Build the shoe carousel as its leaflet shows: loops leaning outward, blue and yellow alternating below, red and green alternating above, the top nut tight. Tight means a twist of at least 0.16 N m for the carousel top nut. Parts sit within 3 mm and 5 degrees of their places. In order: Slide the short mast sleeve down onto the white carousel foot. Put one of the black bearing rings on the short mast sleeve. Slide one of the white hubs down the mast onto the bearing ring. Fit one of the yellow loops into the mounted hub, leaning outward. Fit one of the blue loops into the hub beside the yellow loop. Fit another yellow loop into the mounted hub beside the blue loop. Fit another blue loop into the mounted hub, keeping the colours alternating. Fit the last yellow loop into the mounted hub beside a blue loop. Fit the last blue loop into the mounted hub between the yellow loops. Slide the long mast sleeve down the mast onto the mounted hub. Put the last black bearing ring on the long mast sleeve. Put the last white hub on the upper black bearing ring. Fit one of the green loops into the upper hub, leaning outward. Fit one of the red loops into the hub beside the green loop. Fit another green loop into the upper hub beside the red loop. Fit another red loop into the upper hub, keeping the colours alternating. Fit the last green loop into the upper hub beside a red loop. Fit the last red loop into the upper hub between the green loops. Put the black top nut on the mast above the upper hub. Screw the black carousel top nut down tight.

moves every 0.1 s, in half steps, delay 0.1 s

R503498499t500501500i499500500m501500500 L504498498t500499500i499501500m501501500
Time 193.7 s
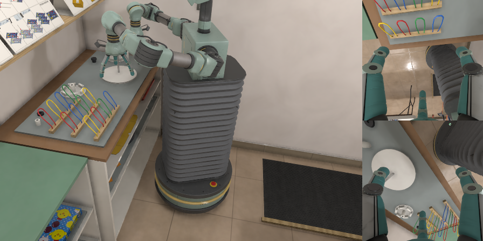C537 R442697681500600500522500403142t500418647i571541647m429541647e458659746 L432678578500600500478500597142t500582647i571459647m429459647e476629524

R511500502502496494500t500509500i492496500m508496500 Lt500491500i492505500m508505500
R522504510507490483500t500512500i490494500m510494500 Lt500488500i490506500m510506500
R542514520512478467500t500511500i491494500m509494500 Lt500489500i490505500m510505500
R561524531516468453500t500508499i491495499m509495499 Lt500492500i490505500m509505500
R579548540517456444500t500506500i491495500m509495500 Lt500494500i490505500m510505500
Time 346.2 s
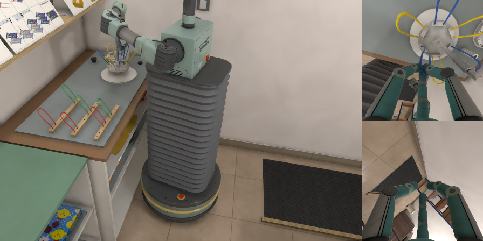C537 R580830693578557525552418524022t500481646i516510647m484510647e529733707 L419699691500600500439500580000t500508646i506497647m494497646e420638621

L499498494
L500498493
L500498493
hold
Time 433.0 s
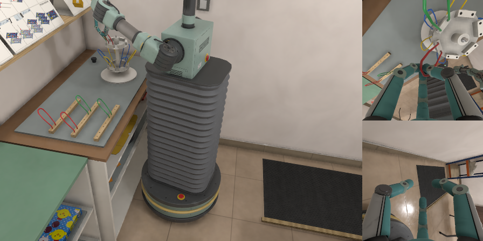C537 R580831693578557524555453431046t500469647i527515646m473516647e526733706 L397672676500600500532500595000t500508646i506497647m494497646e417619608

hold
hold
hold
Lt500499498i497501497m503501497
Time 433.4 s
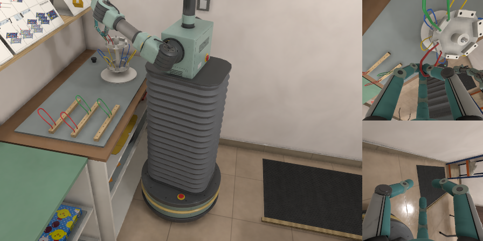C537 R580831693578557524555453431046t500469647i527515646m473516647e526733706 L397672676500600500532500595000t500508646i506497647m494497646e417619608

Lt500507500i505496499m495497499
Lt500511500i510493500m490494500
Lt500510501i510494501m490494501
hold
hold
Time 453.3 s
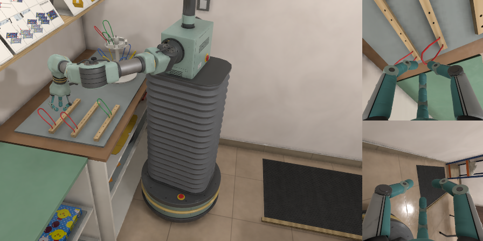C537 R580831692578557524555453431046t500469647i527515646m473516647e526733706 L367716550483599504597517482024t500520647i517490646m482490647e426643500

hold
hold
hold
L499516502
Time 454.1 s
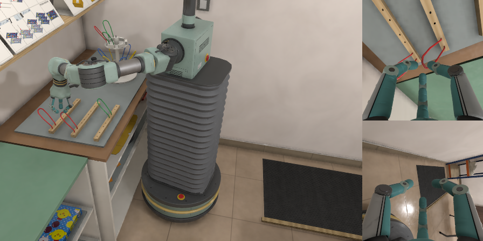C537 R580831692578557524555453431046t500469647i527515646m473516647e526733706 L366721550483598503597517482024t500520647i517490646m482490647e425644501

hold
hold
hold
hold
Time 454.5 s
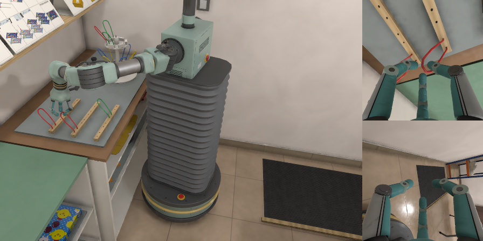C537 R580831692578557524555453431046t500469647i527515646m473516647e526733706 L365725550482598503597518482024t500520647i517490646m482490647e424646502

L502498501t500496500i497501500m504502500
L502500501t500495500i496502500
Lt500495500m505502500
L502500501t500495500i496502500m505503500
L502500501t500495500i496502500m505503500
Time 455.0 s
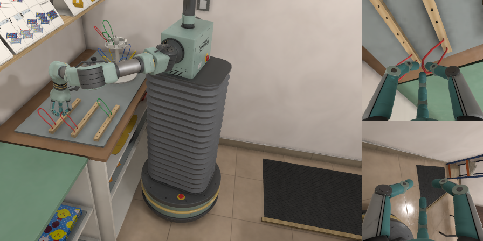C537 R580831692578557524555453431046t500469647i527515646m473516647e526733706 L365725550483598503597518482015t500515647i514492646m487492647e424646502

L502500501t500495500i496502500m505503500
L502500501t500495500i496502500m505503500
L502496501t500500499i496502500m505503499
L504480501t500501499i496502500m505503499
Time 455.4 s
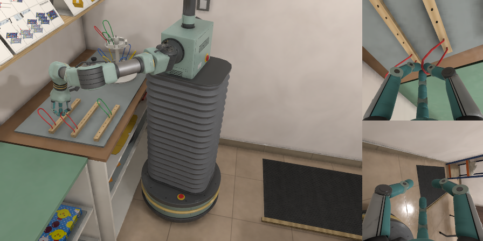C537 R580831692578557524555453431046t500469647i527515646m473516647e526733706 L365726550483598503597518482004t500511647i509495647m493495647e424646502

L513460499i496503500
L533442498i496503500
L553432499499500497500t500497499i497502498m504502498
L556424517499494494500t500494497i493503495m508504495
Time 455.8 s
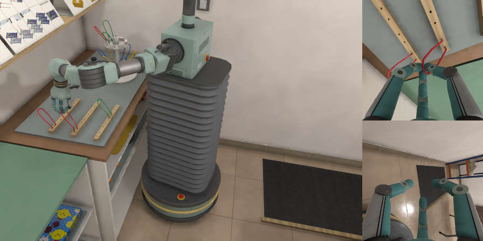C537 R580831692578557524555453431046t500469647i527515646m473516647e526733706 L367720550482598503597518482002t500512647i507497648m494497647e425645501

L545418544498488489500
L535412582500474486500t500495498i493503496e463444550
L529410612499460483500e444436575
L539414633502442487500
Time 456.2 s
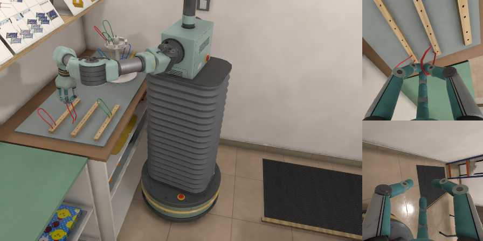C537 R580831692578557524555453431046t500469647i527515646m473516647e526734706 L374707559488599502599512493000t500509646i507497646m495498646e424638504

L553418642503428492500t500502501i497500500m502500500
L565426645505418496500t500499500i497501499m503501499
L569430646507414500500t500496498i493503496m508504496
L571432647509412501500t500494497i492504495
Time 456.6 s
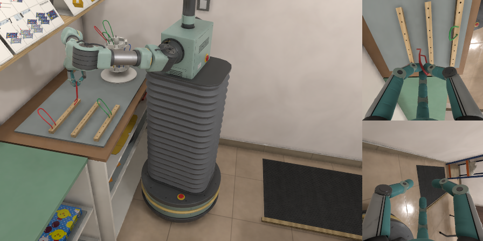C537 R580831693578557524555453431046t500469647i527515646m473516647e526734706 L383695581491600499594508532000t500510646i507497647m494498647e416630517

L571434647509412501500
L571432647507412500500
L571430647507414500500
L569428646508414498500
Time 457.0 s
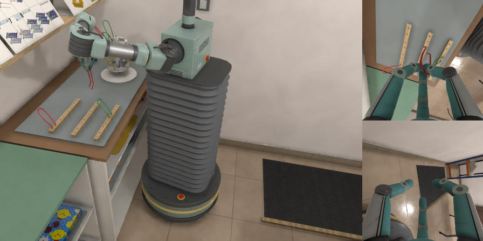C537 R580831692578557524555453431046t500469647i527515646m473516647e526734706 L392686601491600499574507567000t500509646i507498646m495498647e410625530

L571426644508416498500
L570424641509418497500
L569420639509420497500
L569418639510422495500
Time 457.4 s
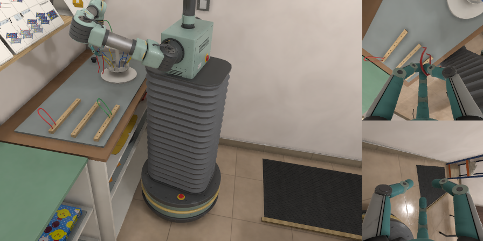C537 R580831693578557524555453431046t500469647i527515646m473516647e526734706 L402675623492600499539504592000t500509646i507498646m495498647e407619550

L569418639509424494500
L564422643509424494500
L559428646506424494500
L553438652504424493500
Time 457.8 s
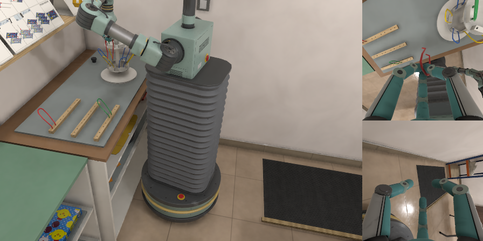C537 R580831693578557524555453431046t500469647i527515646m473516647e526734706 L413662647495600501494499600000t500509646i507498646m495498647e410611577

L546448657503424495500
L538458661502426494500
L532466659501428496500
L525476645501436496500
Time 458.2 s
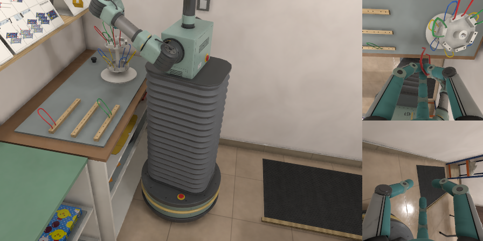C537 R580831693578557524555453431046t500469647i527515646m473516647e526734706 L419655669498600500460499592000t500509646i507498646m495498647e417608596

L517484624501446498500
L505502591501464498500
L493520562502478501500
L489534536
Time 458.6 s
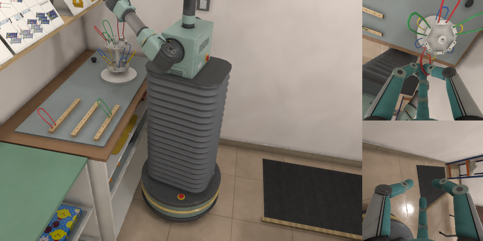C537 R580831693578557524555453431046t500469647i527515646m473516647e526734706 L421655690500600499435501576000t500509646i507498646m495498647e433610621

L492538516502496501500
L497528505
hold
hold
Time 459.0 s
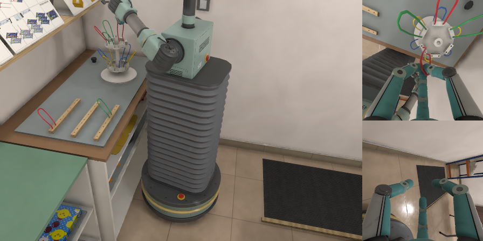C537 R580831693578557524555453431046t500469647i527515646m473516647e526734706 L420659692500600500434500575000t500509646i507498646m495498647e433613624

hold
hold
L501498496
hold
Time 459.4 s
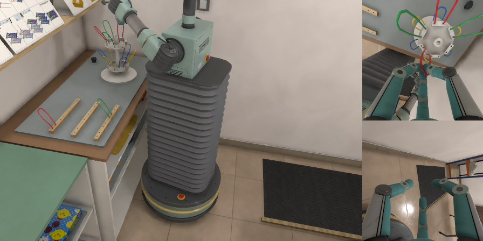C537 R580831693578557524555453431046t500469647i527515646m473516647e526734706 L420660692500600500434500575000t500509646i507498646m495498647e432614624

L498500492
L499500490
hold
hold
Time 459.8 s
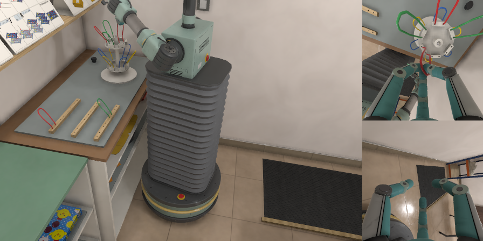C537 R580831693578557524555453431046t500469647i527515646m473516647e526734706 L419660692500600500434500575000t500509646i507498646m495498647e432614623

hold
hold
hold
hold
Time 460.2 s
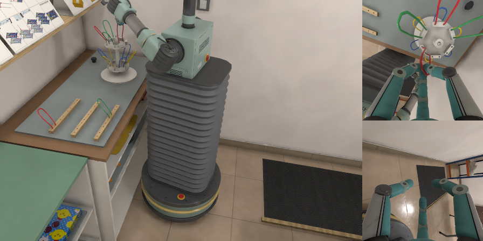C537 R580831693578557524555453431046t500469647i527515646m473516647e526734706 L419660691500600500434500575000t500509646i507498646m495498647e432614623

hold
hold
hold
L501500496
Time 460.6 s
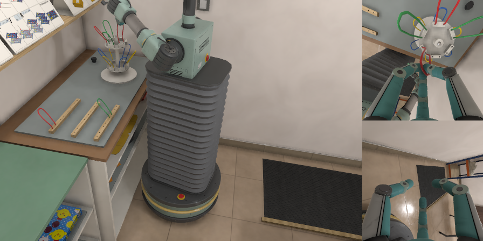C537 R580831693578557524555453431046t500469647i527515646m473516647e526734706 L419660691500600500434500575000t500509646i507498646m495498647e432614623

L502502494
L502504494
L503504492
L503504492
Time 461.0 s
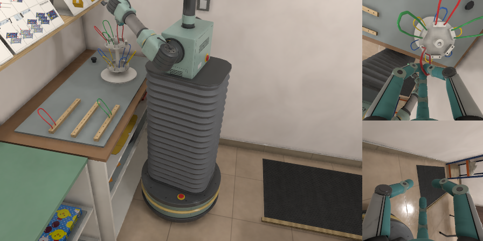C537 R580831693578557524555453431046t500469647i527515646m473516647e526734706 L419661691500600500434500575000t500509646i507498646m495498647e431614622

L503506492
L502508494
L502510494
hold
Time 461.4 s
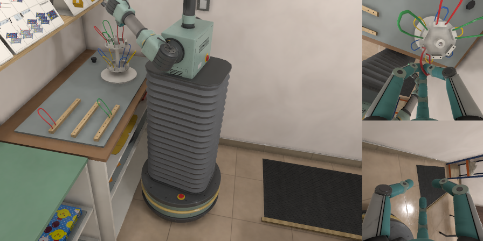C537 R580831693578557524555453431046t500469647i527515646m473516647e526734706 L420662691500600500434500575000t500509646i507498646m495498647e430614622

hold
hold
L502498497
hold
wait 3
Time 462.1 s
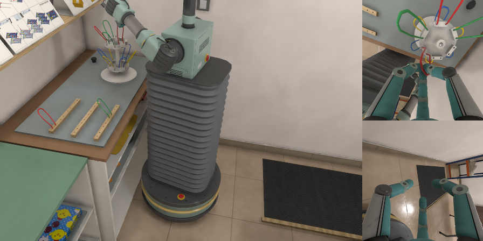C537 R580831693578557524555453431046t500469647i527515646m473516647e526734706 L420663691500600500434500575000t500509646i507498646m495498647e429615621

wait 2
L508500491
L515502484500498500500
L526506471
L534510463
L537514458
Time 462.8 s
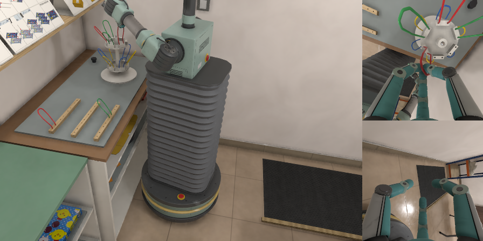C537 R580831693578557524555453431046t500469647i527515646m473516647e526734706 L421664689500600500434500575000t500509646i507498646m495498647e428615620

L537518458
L531522463
L526526471
L518526480
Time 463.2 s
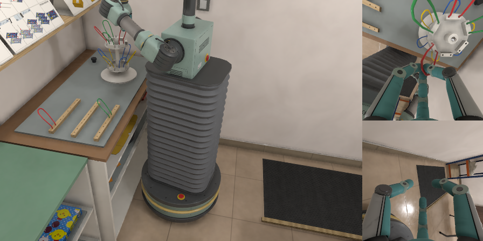C537 R580831693578557524555453431046t500469647i527515646m473516647e526734706 L426667683500600500434500575000t500509646i507498646m495498647e423615613

L507524486500504500500
L489518481500520500500
L468510472500542500500
L440502461500568500500
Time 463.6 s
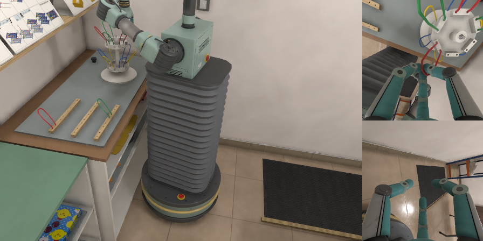C537 R580831693578557524555453431046t500469647i527515646m473516647e526734706 L427671681500600500437500578000t500509646i507498646m495498647e419617610

L416498457500590500500
L398496462500606500500
L388496474500612500500
L387496490500616500500
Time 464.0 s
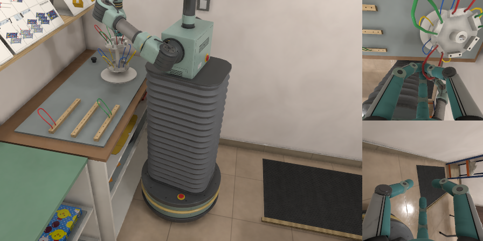C537 R580831693578557524555453431046t500469647i527515646m473516647e526734706 L415671675500600500478500598000t500509646i507498646m495498647e416617605

L389498506500614500500
L399498520500606500500
L415498523501592503500
L462496511501544503500
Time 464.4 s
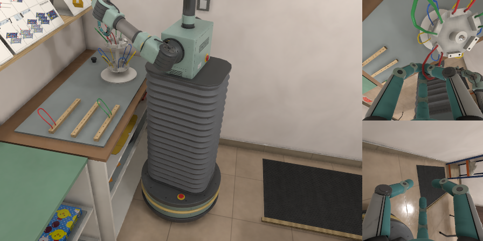C537 R580831693578557524555453431046t500469647i527515646m473516647e526734706 L400671676501600500529500596000t500509646i507498646m495498647e418618608

L509496489501494503500
L531496478502470501500
hold
Lt500496498
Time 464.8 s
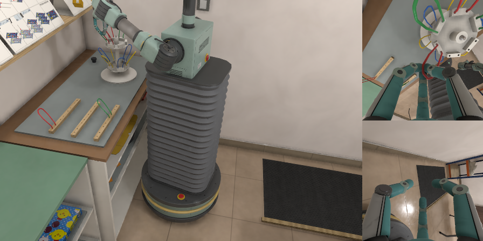C537 R580831693578557524555453431046t500469647i527515646m473516647e526734706 L396671677500600500541500591000t500509646i507498646m495498647e419618610

L508498495
hold
hold
hold
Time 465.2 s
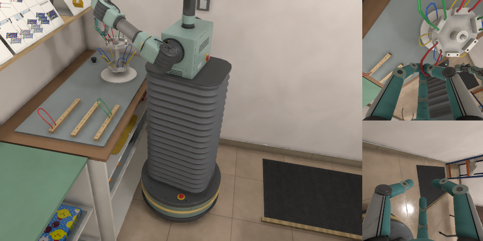C537 R580831693578557524555453431046t500469647i527515646m473516647e526734706 L398671676500600500535500593000t500509646i507498646m495498647e418617608

hold
Lt500498499i495501498m505502497
hold
Li496501498
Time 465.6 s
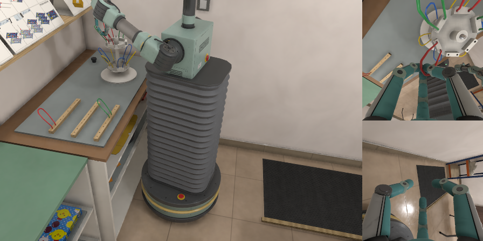C537 R580831693578557524555453431046t500469647i527515646m473516647e526734706 L398671676500600500536500593000t500509646i507497646m494498647e418617608

Lt500500499i499500498m501500498
Lt500506500i506496499m494496499
Lt500510501i510493500m489493500
Li510494501m489493501
Li506496501m493495501
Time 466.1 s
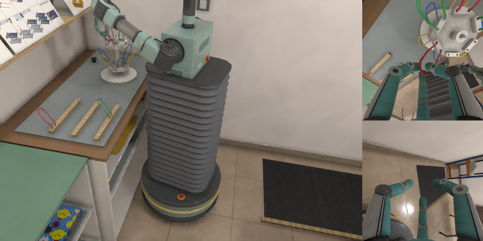C537 R580831693578557524555453431046t500469647i527515646m473516647e526734706 L398671676500600500536500593015t500517646i513493646m488493646e418617608

hold
hold
L502494497
L501476496
L501456491
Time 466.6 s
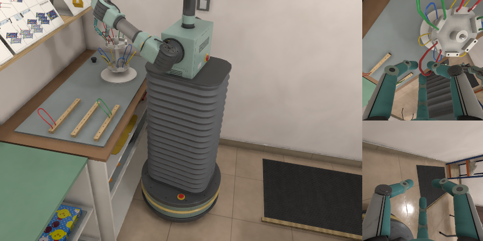C537 R580831693578557524555453431046t500469647i527515646m473516647e526734706 L398671676500600500536500593023t500520647i517490647m483490647e418617608

L504442469500506500500
L505440441500514500500
L508466412500526500500e467476412
L507498390500538500500
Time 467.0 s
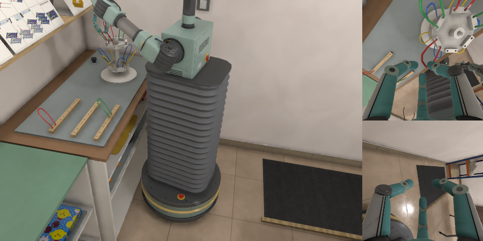C537 R580831693578557524555453431046t500469647i527515646m473516647e526734706 L398664673500600500538500593023t500520647i517490647m483490647e419613605

L507536373500552500500
L507562361500560500500
L508576352498566499500
L510582349498570499500
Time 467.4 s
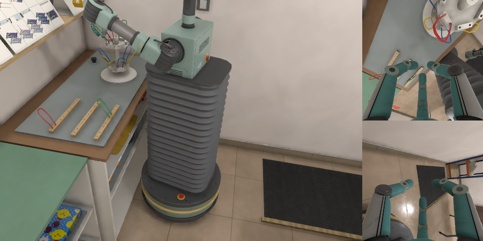C537 R580831693578557524555453431046t500469647i527515646m473516647e526733706 L399669653499600500562500579023t500520647i517490647m483490647e409614580

L511582347498572499500
L511584347498572499500
L511584347500574500500
L511584347500574500500
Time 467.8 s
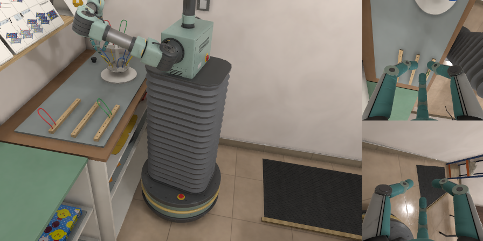C537 R580831693578557524555453431046t500469647i527515646m473516647e526733706 L399680633499600500584501554023t500520647i517490647m483490647e405619562

L511586347500574500500
L510586349498572499500
L511588352498566499500
L510588356498562499500
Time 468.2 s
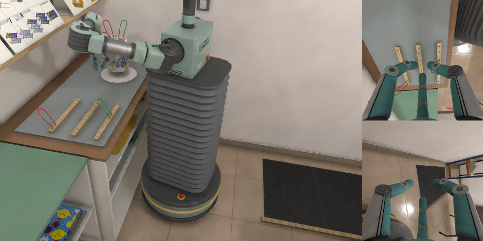C537 R580831692578557524555453431046t500469647i527515646m473516647e526733706 L401695606499600500599501514023t500520647i517490647m483490647e408628534

L511586371498552499500
L509580391498544499500
L508574426498528499500
L506566458500516500500
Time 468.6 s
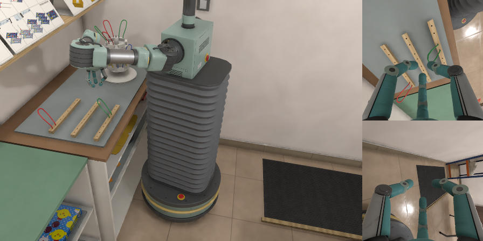C537 R580831692578557524555453431046t500469647i527515646m473516647e526733706 L402707589500600500599500488023t500520647i517490647m483490647e412635521

L504546483
L502526494
hold
hold
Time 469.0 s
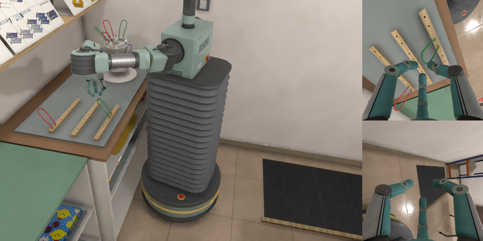C537 R580831692578557524555453431046t500469647i527515646m473516647e526733706 L402716584500600500598500481023t500520647i517490647m483490647e414639516

L503498499
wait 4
L502496504
hold
L502496504
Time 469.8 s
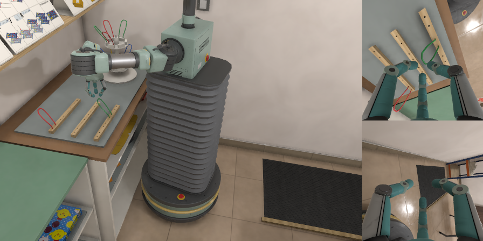C537 R580831692578557524555453431046t500469647i527515646m473516647e526733706 L402716584500600500598500481023t500520647i517490647m483490647e414640517

hold
hold
hold
L503516499
L503536499
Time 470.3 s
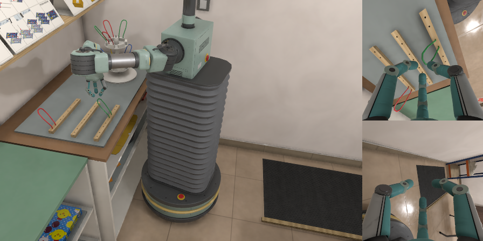C537 R580831692578557524555453431046t500469647i527515646m473516647e526733706 L402716584500600500598500481023t500520647i517490647m483490647e414640517

L503550499
L503550499
L503536499
hold
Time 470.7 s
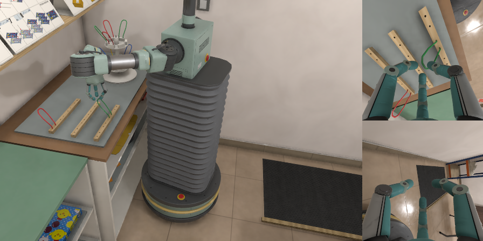C537 R580831692578557524555453431046t500469647i527515646m473516647e526733706 L402722584500600500598500481023t500520647i517490647m483490647e413643517

hold
hold
hold
Lt500495500i496502500m504503500
L501500498m505503500
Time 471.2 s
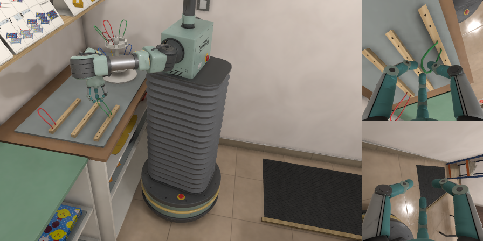C537 R580831692578557524555453431046t500469647i527515646m473516647e526733706 L402725584500600500598500481023t500520647i517490647m483490647e412644518

Lt500495500i496502500
Lt500495500i496503500m505503500
L502500501t500495500i496502500m505503500
L502502501t500495500i495503500m505503500
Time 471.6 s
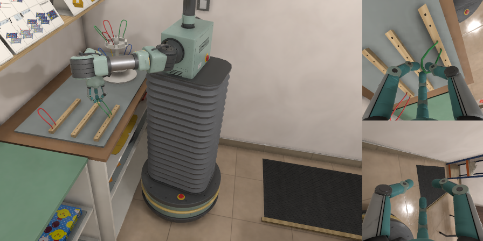C537 R580831692578557524555453431046t500469647i527515646m473516647e526733706 L402725584500600500598500481012t500514647i513493647m488493647e412644518

Lt500494500i495503500m505503500
L503498499t500500499i495503499m506503499
L506482499t500501499i495503499m505503499
L513462499t500495498i497502498m504503497
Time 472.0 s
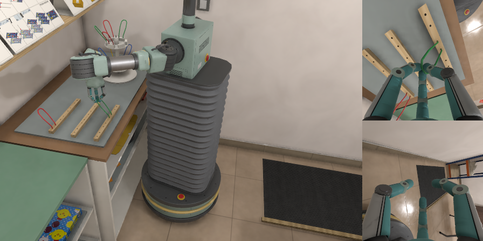C537 R580831692578557524555453431046t500469647i527515646m473516647e526733706 L402726584500600500598500481002t500510648i508495647m493495648e412645518

L534442496t500491497i493504496m507504495
L552430498500498500500m507504495
L557418516500488500500
L549410542500474500500
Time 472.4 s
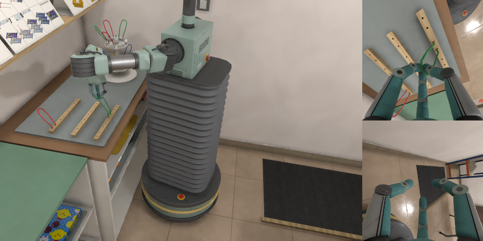C537 R580831692578557524555453431046t500469647i527515646m473516647e526733706 L405719583500600500598500481000t500507646i507496646m494496647e414642516

L535400578498454499500
L524396606498436499500
L518396629498420499500
L518402641500406500500
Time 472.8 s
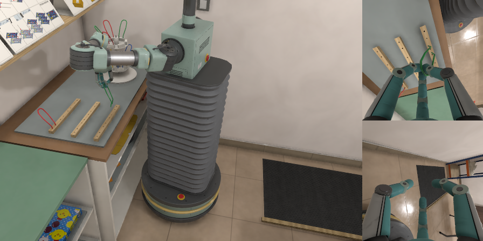C537 R580831692578557524555453431046t500469647i527515646m473516647e526733706 L411705592500600500600500500000t500507646i507496646m494496647e411635523

L518406648500396500500e466446647
L518410651503390499500
L518410651502388501500
L518410651502388501500
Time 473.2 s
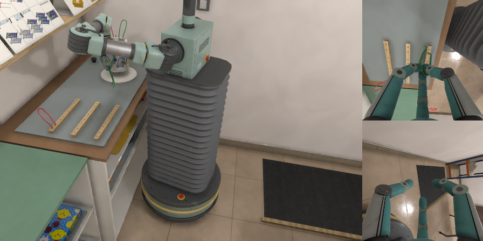C537 R580831692578557524555453431046t500469647i527515646m473516647e526734706 L413691614500600499587501550000t500507646i507496646m494496647e405626545

L521408647502388501500
L523408647503388499500
L523406647503388499500
L525406645502388501500
